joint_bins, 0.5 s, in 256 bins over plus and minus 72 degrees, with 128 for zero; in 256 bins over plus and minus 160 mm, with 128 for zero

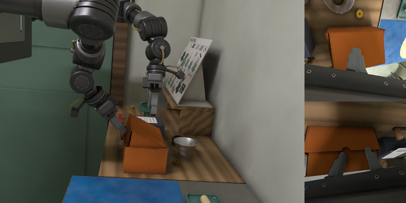R joints 90 5 -121 115 -53 -51 -15, 498 -6 935, 57 27 -77, -45 89 -2, 48. L joints 97 9 -114 75 -51 17 -23, 608 29 994, 4 -31 -95, -9 -95 30, 0. Torso joints 814. Base. Camera 589 -962 1259, 1 97 -23, 100 1 9

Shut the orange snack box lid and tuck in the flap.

132 125 128 140 113 125 149 76 121 131 129 143 130 113 135 0 128 128 128 128
